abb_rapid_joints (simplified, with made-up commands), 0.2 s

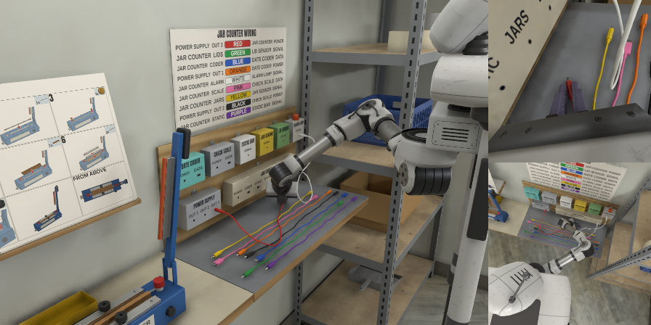R joints 61 105 -119 110 -125 81 128, 738 -258 17, 24 -66 -71, -94 -35 1, 11. Torso joints 626. Base. Camera 174 1096 654, 45 -83 -32, -88 -47 -1
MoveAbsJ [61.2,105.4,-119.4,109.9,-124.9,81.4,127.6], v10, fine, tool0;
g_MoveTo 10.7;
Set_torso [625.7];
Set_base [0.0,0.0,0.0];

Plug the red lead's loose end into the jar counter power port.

MoveAbsJ [62.3,107.0,-118.5,112.5,-125.1,80.7,126.6], v60, fine, tool0;
g_MoveTo 0.2;
Set_base [0.1,0.0,0.0];
